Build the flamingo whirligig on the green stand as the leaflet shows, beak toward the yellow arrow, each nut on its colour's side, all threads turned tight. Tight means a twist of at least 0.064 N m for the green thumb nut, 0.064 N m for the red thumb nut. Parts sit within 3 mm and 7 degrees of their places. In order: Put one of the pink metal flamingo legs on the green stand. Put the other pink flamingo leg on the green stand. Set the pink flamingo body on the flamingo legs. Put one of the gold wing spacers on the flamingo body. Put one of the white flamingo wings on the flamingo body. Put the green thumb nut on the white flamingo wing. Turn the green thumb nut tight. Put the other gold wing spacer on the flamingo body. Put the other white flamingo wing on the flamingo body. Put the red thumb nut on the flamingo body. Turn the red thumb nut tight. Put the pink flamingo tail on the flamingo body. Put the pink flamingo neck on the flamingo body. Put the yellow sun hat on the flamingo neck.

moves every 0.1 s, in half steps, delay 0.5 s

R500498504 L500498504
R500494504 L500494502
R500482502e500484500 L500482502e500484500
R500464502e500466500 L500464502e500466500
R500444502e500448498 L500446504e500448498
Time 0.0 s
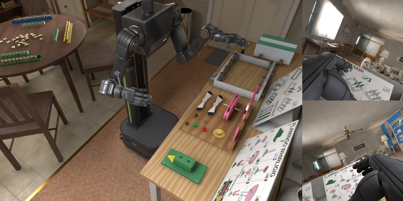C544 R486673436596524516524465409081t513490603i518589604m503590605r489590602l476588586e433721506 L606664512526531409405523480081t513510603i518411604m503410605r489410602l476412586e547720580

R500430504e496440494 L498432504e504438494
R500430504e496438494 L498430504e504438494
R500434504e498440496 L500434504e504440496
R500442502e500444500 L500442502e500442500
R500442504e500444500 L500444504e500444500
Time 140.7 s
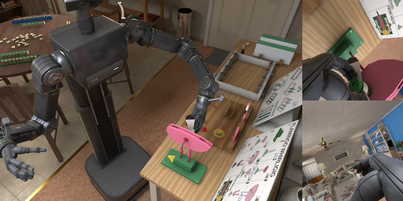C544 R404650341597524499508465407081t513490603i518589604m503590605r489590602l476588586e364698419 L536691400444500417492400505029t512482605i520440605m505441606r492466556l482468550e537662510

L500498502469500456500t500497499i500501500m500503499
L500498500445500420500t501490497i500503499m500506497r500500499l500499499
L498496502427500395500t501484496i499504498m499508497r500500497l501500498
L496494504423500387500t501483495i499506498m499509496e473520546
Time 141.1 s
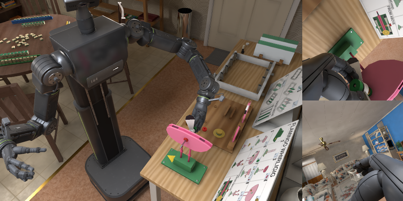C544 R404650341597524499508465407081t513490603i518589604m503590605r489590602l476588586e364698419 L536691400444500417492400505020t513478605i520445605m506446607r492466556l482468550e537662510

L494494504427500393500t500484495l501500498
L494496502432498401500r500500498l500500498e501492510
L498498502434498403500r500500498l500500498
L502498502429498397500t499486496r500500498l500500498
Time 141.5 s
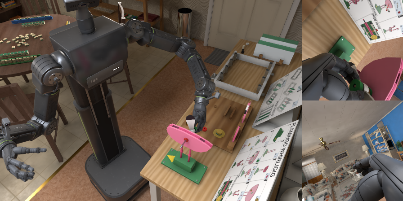C544 R404650341597524499508465407081t513490603i518589604m503590605r489590602l476588586e364698419 L536691400444500417461412527018t514477604i520447605m505446606r492466554l482467549e535663516

L498496504423500389500
L492496505420502384500r500500498l500500498
L490498505418502382500
L492500505418502380500
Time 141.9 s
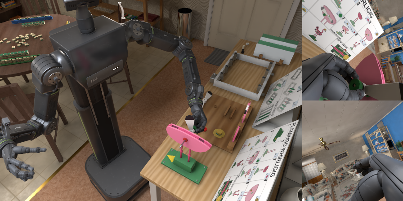C544 R404650341597524499508465407081t513490603i518589604m503590605r489590602l476588586e364698419 L536691399444500417423463552017t514475604i520447605m505446606r492466552l483467547e534664519

L492500503429502397500t499485495r500499498l500499499
L492500503452502433500
hold
hold
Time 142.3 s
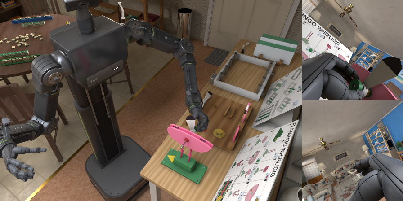C544 R404650341597524499508465407081t513490603i518589604m503590605r489590602l476588586e364698419 L536691400445500417423537552017t513476604i520447605m505446606r492466550l482467545e533668512

Lt498490498i500503499m501507498r499499499l500499499
hold
Lt499492498m500506498
Lt500496499i500501500m499502499r501500500
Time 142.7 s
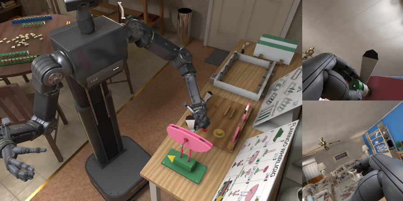C544 R404650341597524499508465407081t513490603i518589604m503590605r489590602l476588586e364698419 L535691400444500417450580534017t513476604i520447605m505446606r492465548l482466544e531674503

L500498502t501500499i500499500m499500499r501501501l500501501
Lt501500499i500498500m499499499
L500496502502500502500t501501500i499498500m500498500
L500496502520500529500t501502500i499497500m500498500
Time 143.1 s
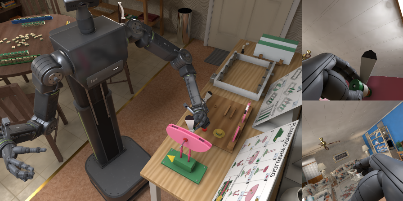C544 R404650341597524499508465407081t513490603i518589604m503590605r489590602l476588586e364698419 L535691400444500417451581533018t512477605i520448605m506446606r491465547l482465543e531674502

L502498502542500561500t500505500i500494500m500494500
L500498502560500590500t500506500i500492500m500493500r500501502l500500502
L500500502569500603500t500504500r499501505l501501503
L498500502573500607500e518450561
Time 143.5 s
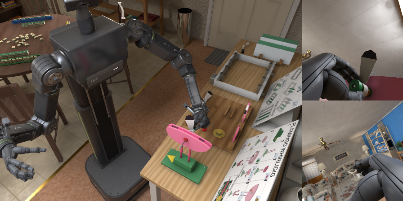C544 R404650341597524499508465407081t513490603i518589604m503590605r489590602l476588586e364698419 L535691400444500417451581533021t512478604i520446605m504444605r492466548l482466544e531674503

L498500502575500609500l501501504
L498502502575500609500r500500502l500500503
L496500502575502607500r500500502e494492532
L494500504575504607500
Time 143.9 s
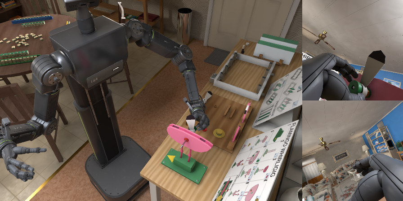C544 R404650341597524499508465407081t513490603i518589604m503590605r489590602l476588586e364698419 L536690400444499417425544550033t513484604i519438605m505438606r492467550l482467545e532670511

L496500504575502607500l500500501
L498502504575502607500r500500501
L500502502575500607500
L498500502575502607500
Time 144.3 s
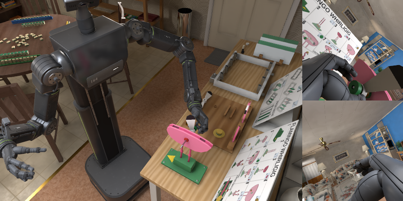C544 R404650341597524499508465407081t513490603i518589604m503590605r489590602l476588586e364698419 L536691399445499417420473553035t513484604i519437605m505437606r492467554l482467549e534664518

L498498502571502603500
L498496502553502576500
L498496502531502544500
hold
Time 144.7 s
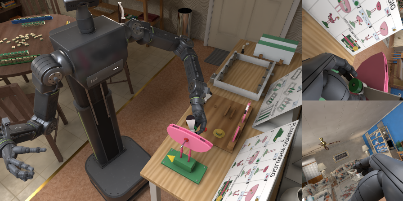C544 R404650341597524499508465407081t513490603i518589604m503590605r489590602l476588586e364698419 L536691399444499417456416530035t513484604i519437605m505437606r492467555l482467550e535662516

hold
hold
hold
hold
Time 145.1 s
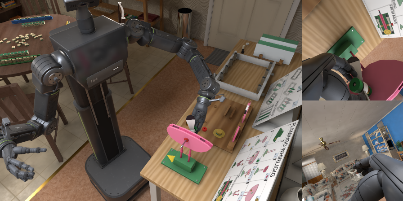C544 R404650341597524499508465407081t513490603i518589604m503590605r489590602l476588586e364698419 L536691400444499417501400500035t513484604i519437605m505437606r492467555l482467550e538661508

hold
L500502502
hold
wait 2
Lt500498500i501501500m501503499
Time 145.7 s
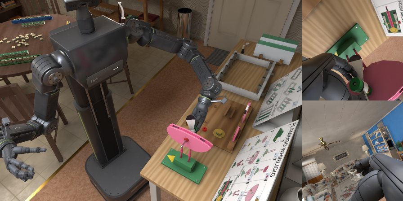C544 R404650341597524499508465407081t513490603i518589604m503590605r489590602l476588586e364698419 L536691400444500417503400498035t513484604i519437605m505437606r492467555l482467550e538661508

L502500500t500495500i501504500m501506499
Li500504500
Lt500496500i500504500m500504500
L500498502t500496500i500504500m500504500
L498498502496500494500t500496500i500504500m500504500
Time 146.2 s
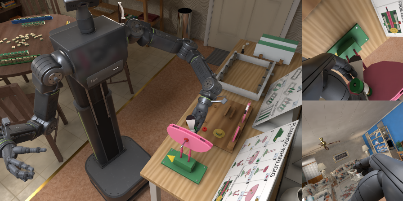C544 R404650341597524499508465407081t513490603i518589604m503590605r489590602l476588586e364698419 L536691400444500417503400498035t513484604i519437605m505437606r492467555l482467550e538661508

L498498502476500464500t500496500i500504500m500504500
L498498502451500429500t500501500i500504500m500499500
L498498502433500399500i500504500
L498496504423500387500i500504500
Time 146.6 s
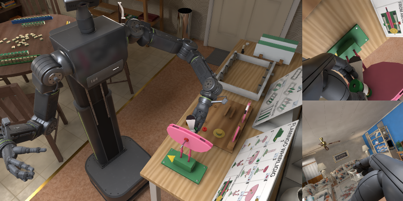C544 R404650341597524499508465407081t513490603i518589604m503590605r489590602l476588586e364698419 L536692400444500417503400498024t513479604i520442605m506443605r492467555l482467550e538661507

L496494504421500386500i500505500
L494494502423500391500i500505500e480516531
L496496502430498401500i500505500
L496498504440498414500i500505500
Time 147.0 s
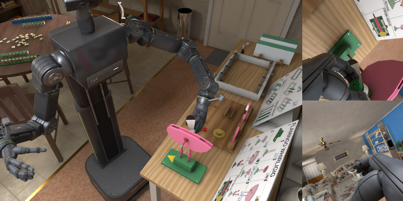C544 R404650341597524499508465407081t513490603i518589604m503590605r489590602l476588586e364698419 L537692399444500417474405518021t513479605i520447605m506444605r492467555l482467550e536662513

L496500506447498424500i500505500
L496500504447500422500t498494499i499501499m500502499
L496500504440500412500t498488497i499502498m500504498r500499498l500500498e494528468
L496500502431500397500t499483496i498505497m499507498r500500497l501500498
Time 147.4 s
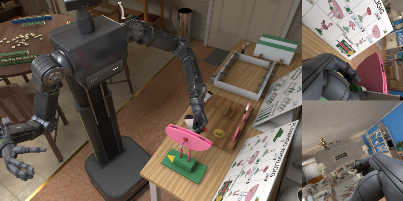C544 R404650341597524499508465407081t513490603i518589604m503590605r489590602l476588586e364698419 L536691399443500418432444547020t515480605i520452605m506443605r492467555l482467550e533665519

L494502504423500387500i498507497
L492504503429502397500t499488497i498509497m500506499r500500498l501499498
L492506503451502429500i498510497m500507498r500500498
Lr500500498l500500498
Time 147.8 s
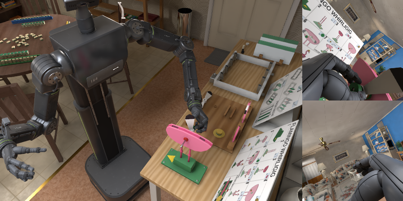C544 R404650341597524499508465407081t513490603i518589604m503590605r489590602l476588586e364698419 L536690400444500417417502556016t515478604i520454605m506445604r492467555l482467550e534665516

Lr500500498l500500498
hold
Lr500500498l500500498
Lt499490497i498507496
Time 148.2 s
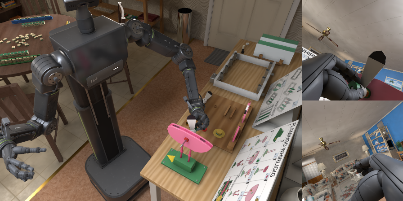C544 R404650341597524499508465407081t513490603i518589604m503590605r489590602l476588586e364698419 L536690400444500417436564543012t515475604i520455605m505446605r492466552l483467547e532671507

L500506500t500496499i499503499m500503499l500500499
L502508498t500501500i500499500m500499500r500500501l500500501
Lt500501500i500499500m500499500
L500506500502500502500t500502500i500499500m500499500
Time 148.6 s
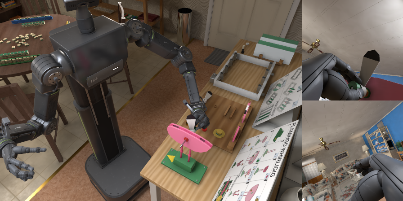C544 R404650341597524499508465407081t513490603i518589604m503590605r489590602l476588586e364698419 L535690400444499417440570540012t515475604i520455606m505446605r492467549l482467545e531672506

L500502500520500527500t499503500m500499500
L500500500542500559500t499505500i499497499m500497499
L498500500546500563500t499509501i500486499m500491500r500500503l500500501
L496502504533500546500t499506500i498482498m499490499l500500503
Lt499503500i498484498m500494500
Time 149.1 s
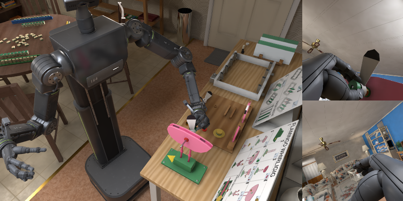C544 R404650341597524499508465407081t513490603i518589604m503590605r489590602l476588586e364698419 L536691400444499417440570540016t515476604i521452606m505443605r492467550l482467545e531673505

Lt499501500i499495499m500501500r500499503
Li500502501m500504501r500500502l500500501
Ll500500501
Li500503501m500502500r500500501
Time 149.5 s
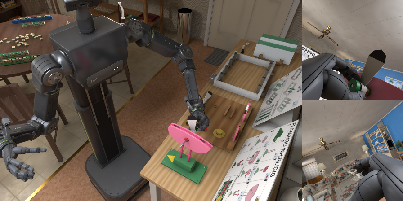C544 R404650341597524499508465407081t513490603i518589604m503590605r489590602l476588586e364698419 L536691400444500417426544550030t514482605i521443606m506437605r492467552l482467546e532669511

Ll501500501
L498496502
hold
hold
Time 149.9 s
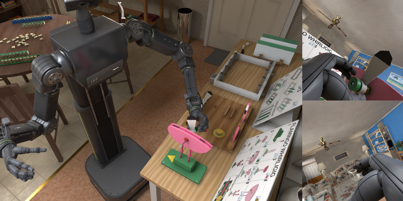C544 R404650341597524499508465407081t513490603i518589604m503590605r489590602l476588586e364698419 L536692400444500417423537552037t513484605i520435605m505436605r492466555l482467548e532669512

hold
L504498500t500498500i500502500m500502500
L508498499t500495500i500505500m500505500
L508498497i500505500
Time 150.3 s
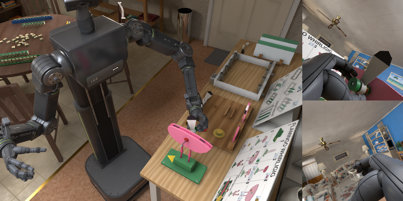C544 R404650341597524499508465407081t513490603i518589604m503590605r489590602l476588586e364698419 L536691400444500417423537552035t513485605i520437605m505437605r492466555l482467549e532669512

Lt500495500i500506500m500505500
L502498500t499495500i500506500m500505500
L500498502498500498500t499495500i500506500m500505500
L498498504491500487500t500498500i500506500m500505500
L494498504484500477500t500500499m500500499
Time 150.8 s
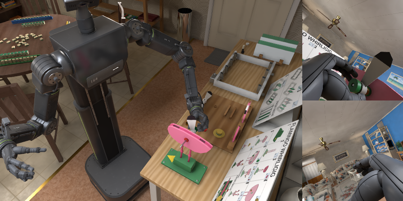C544 R404650341597524499508465407081t513490603i518589604m503590605r489590602l476588586e364698419 L537691399444500417423537552028t513481605i520441606m505441605r492466555l482467550e533669512

L492498503478500468500t500492498i500503499m500503499
L492498503476500464500t501485496i499504498m500504498r500500498l500500498e496512476
L492498503474500462500e496512474
L492498505474500462500t500488497i499505498m500505498r500500497e498510474
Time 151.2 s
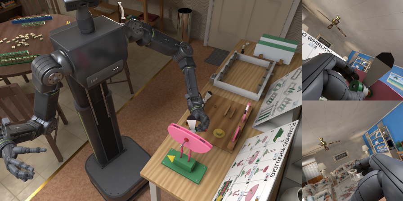C544 R404650341597524499508465407081t513490603i518589604m503590605r489590602l476588586e364698419 L537691399444500417424539552020t513479605i520447606m505445606r492466555l482467550e533669511

L494500504482500473500m500506498l500500498
Lr500500498
L498498502r500500498l501500498
hold
